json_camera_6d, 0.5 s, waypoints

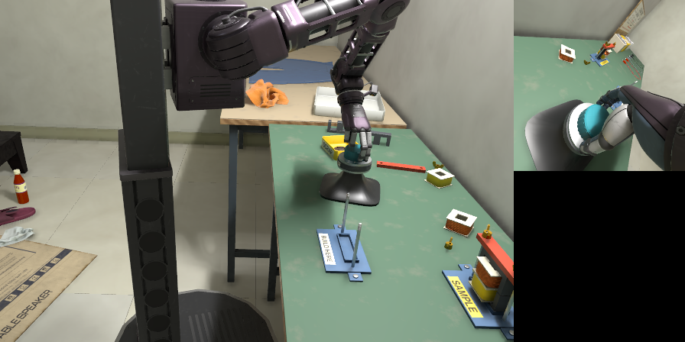R 252 -51 1086, -4 89 45, 19 45 -87, 65, tips 13 1 105, 20 78 106, 5 78 106, -8 34 54, -18 33 49. Base. Camera 1338, 4 -89 -44
{"arm": {"position": [0.252, -0.051, 1.086], "rotation": [0.981, -0.047, 0.189, 0.190, 0.447, -0.874], "gripper": 0.065, "thumb": [0.013, 0.001, 0.105], "index": [0.020, 0.078, 0.106], "middle": [0.005, 0.078, 0.106], "ring": [-0.008, 0.034, 0.054], "little": [-0.018, 0.033, 0.049]}, "base": [0.000, 0.000, 0.000]}

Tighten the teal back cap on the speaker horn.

{"arm": {"position": [0.252, -0.051, 1.086], "rotation": [0.277, -0.415, 0.867, 0.960, 0.158, -0.231], "gripper": 0.065, "thumb": [0.013, 0.000, 0.105], "index": [0.020, 0.078, 0.106], "middle": [0.005, 0.078, 0.106], "ring": [-0.008, 0.033, 0.056], "little": [-0.018, 0.034, 0.049]}, "base": [0.000, 0.000, 0.000]}
